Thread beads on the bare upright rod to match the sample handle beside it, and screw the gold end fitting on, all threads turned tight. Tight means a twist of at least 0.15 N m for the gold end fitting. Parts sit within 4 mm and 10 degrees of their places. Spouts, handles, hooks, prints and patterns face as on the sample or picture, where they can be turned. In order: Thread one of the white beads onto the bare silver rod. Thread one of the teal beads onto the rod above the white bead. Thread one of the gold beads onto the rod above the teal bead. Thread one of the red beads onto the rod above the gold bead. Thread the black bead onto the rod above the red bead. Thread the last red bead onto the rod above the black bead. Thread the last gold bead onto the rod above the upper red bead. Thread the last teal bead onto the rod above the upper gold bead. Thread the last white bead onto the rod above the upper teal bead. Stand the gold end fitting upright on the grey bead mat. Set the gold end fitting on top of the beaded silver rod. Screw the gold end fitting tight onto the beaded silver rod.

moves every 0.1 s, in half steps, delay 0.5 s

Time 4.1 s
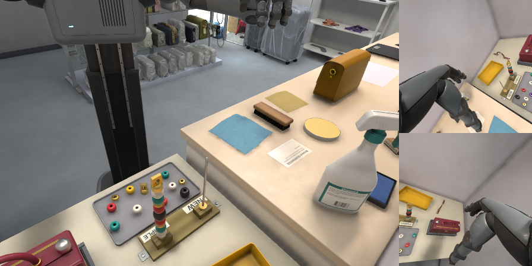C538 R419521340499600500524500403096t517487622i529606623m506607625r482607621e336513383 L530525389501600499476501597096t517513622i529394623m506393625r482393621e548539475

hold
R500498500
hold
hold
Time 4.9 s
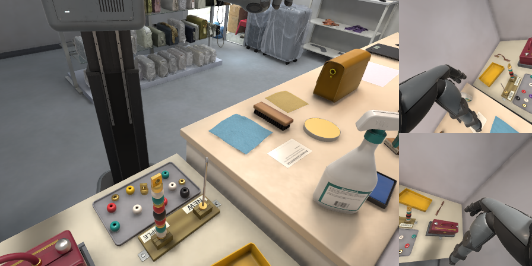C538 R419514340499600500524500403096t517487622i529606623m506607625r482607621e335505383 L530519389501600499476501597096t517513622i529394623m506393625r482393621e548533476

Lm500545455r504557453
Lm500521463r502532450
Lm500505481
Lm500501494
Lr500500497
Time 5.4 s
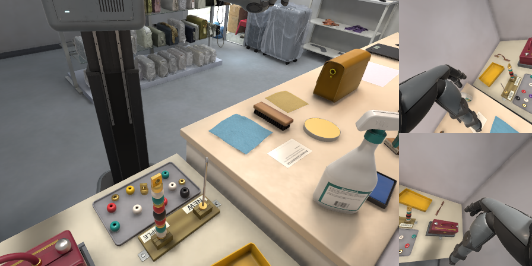C538 R419514340499600500524500403096t517487622i529606623m506607625r482607621e335505383 L530519389501600499476501597081t517513622i529395624m506435613r485428617e548533476

L498504500t500496501i499509501m500500499
L493514497500496500500t500490502i499515502e501490514
L483532491500492502500t500490502i499515497e501486525
L472554487498488502500t500489500i499513491e498498520
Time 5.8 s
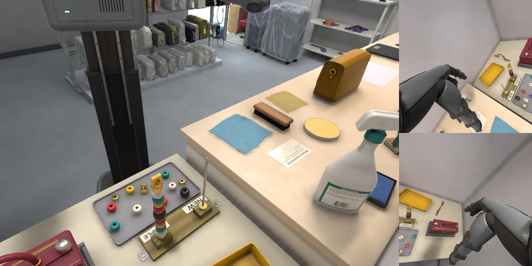C538 R419514340499600500524500403096t517487622i529606623m506607625r482607621e335505383 L530519390501600499476501597071t517513622i529395624m506456576r487460568e548533476

L461572482498484502500t500489495i499512485e497512514
L455586477498482502500t500490491i499510488e497512507
L454592475497482504500t500489485i499509493
L451594477497480504500t500489488i500503498e496520491
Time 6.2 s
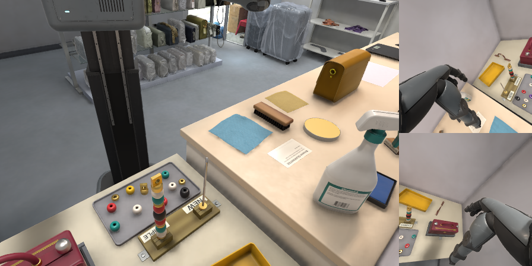C538 R419514340499600500524500403096t517487622i529606623m506607625r482607621e335505383 L529523388500600500473500596055t517504624i528410624m506456575r487460567e548531479

L451592477497480504500t500489493i500504500e496522479
L451590477498480502500t500498501i499505499m500500499r500500499e497522473
L451592477498480502500t500500499i500501500m500501500r500500499
L451594477497480504500t500499499i500502500m500501500
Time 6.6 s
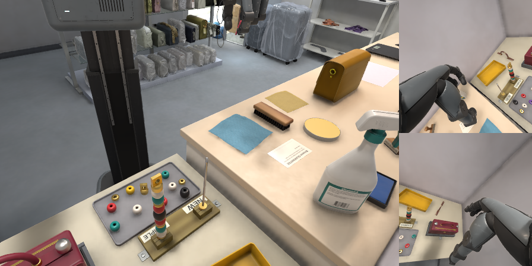C538 R419514340499600500524500403096t517487622i529606623m506607625r482607621e335505383 L520540384499600498461501592032t517489615i527425609m506456575r487460567e548533481

L451594477497480504500t501489496i499509497m500500498r500500498
L451594477498482502500t500497499i500499500m500499500r500500501
L451594477498482502500r500500501
L453594477497480504500
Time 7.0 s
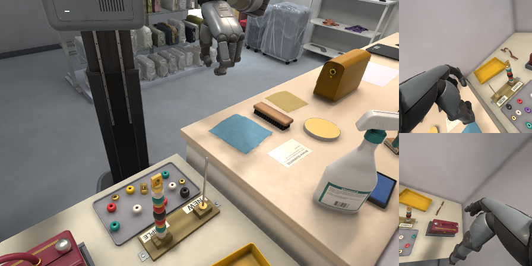C538 R419514340499600500524500403096t517487622i529606623m506607625r482607621e335505383 L509561378498600496447502585022t517482609i526430608m506456574r487460566e547538474

L451592477497480504500t500502501i500498501m500500501
L451592477498480502500e454552463
L451592477498480502500e452548464
L453592477497480504500e449548468
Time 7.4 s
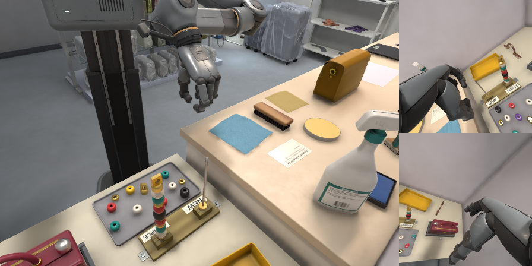C538 R419514340499600500524500403096t517487622i529606623m506607625r482607621e335505383 L499581372497600494435502576017t517477607i526430608m506456574r487460566e540551465

L451592477497480504500e444546471
L451592477497480504500e440542471
L451592477497482504500e436538472
L453592477498482502500e434534471
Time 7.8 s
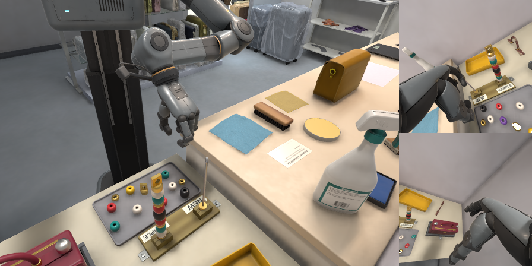C538 R419514340499600500524500403096t517487622i529606623m506607625r482607621e335505383 L488602367496600492424502565020t517479608i526428609m506456575r487460566e530563456

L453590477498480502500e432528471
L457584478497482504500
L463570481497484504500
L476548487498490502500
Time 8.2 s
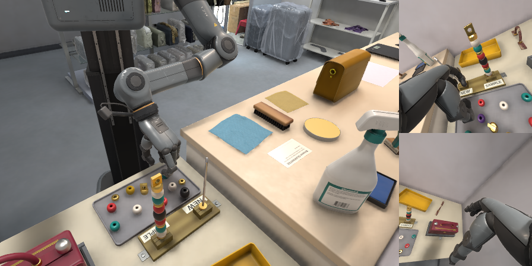C538 R419514340499600500524500403096t517487622i529606623m506607625r482607621e335505383 L478623361495599490415501553020t517479608i526428609m506456575r487460566e517573450

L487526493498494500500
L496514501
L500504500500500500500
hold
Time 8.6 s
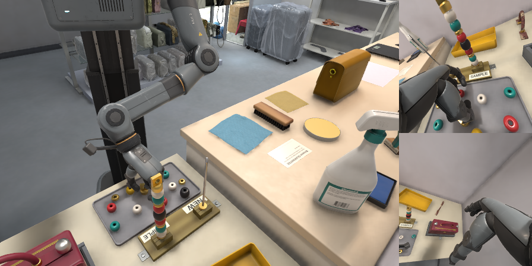C538 R419514340499600500524500403096t517487622i529606623m506607625r482607621e335505383 L468641356495599487409500541020t517479608i526428609m506456575r487460566e502578444

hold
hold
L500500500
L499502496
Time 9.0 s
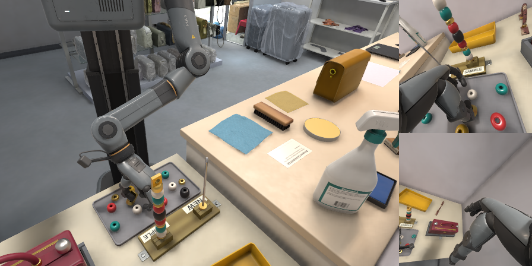C538 R419514340499600500524500403096t517487622i529606623m506607625r482607621e335505383 L466645355495599487408501538020t518479608i526428609m506456575r487460566e499579443

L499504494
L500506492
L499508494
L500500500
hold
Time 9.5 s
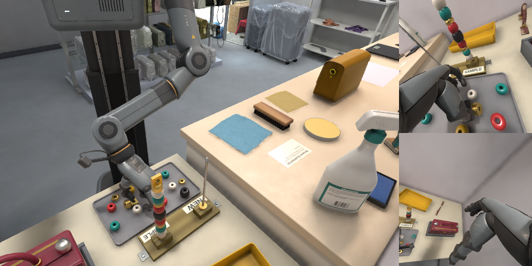C538 R419514340499600500524500403096t517487622i529606623m506607625r482607621e335505383 L467645355495599487408501538020t518479608i526428609m506456575r487460566e498579442

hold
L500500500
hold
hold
